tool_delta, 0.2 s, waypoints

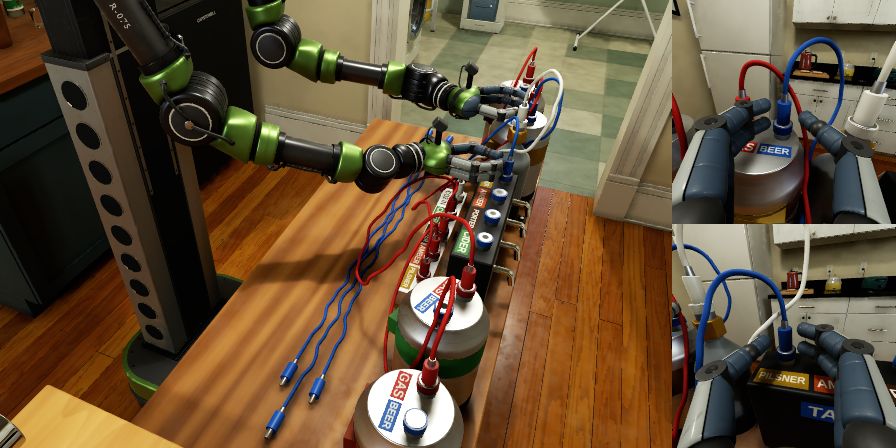R 308 542 859, 98 -1 -19, -19 -4 -98, 28, tips 0 -23 145, 12 22 146, -12 22 146. L 396 509 1031, 98 -1 -21, -21 3 -98, 30, tips 0 25 146, 12 -22 147, -12 -22 147. Base. Camera 747, 0 63 78, 100 0 0

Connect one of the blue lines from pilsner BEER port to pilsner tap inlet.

R523494450506500496499t500500500i500500500m500500500 L517491449497498508498t500498500i500500500m500500500 B500500500
